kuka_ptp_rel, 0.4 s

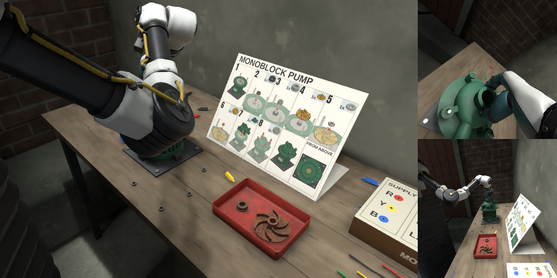R joints 17 41 97 62 -78 -32, 495 -378 221, 4 0 -100, 78 62 3, 39, tips 15 17 124, 24 72 126, 6 71 126, -10 43 56, -22 42 51. Torso joints 443. Base. Camera -315 -439 592, 82 -9 -57, -12 -99 -1

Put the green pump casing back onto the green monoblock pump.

PTP_REL {A1 -0.07, A2 -0.49, A3 -0.71, A4 -0.33, A5 0.31, A6 -0.67}
GRIP(34.1)
SET_thumb({thumb_x -2.9, thumb_y -33.4, thumb_z 9.1})
SET_index({index_x 2.9, index_y 19.0, index_z 4.7})
SET_middle({middle_x 1.3, middle_y 17.6, middle_z 6.6})
